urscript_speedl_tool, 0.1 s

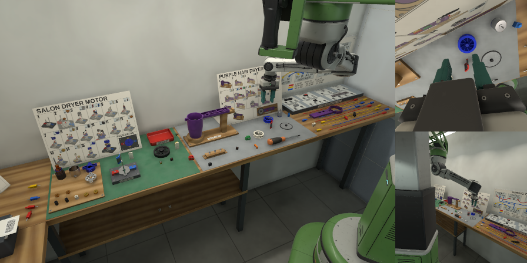R 377 661 1310, 0 100 -4, 99 0 13, 42. Base. Camera 793, -2 55 84, 100 3 0

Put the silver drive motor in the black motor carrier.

speedl(in_tool([0.071, 0.208, 0.072, 0.00, 0.05, -0.01]), a=5)
rq_move(141)
set_base([0.000, 0.000, 0.00])
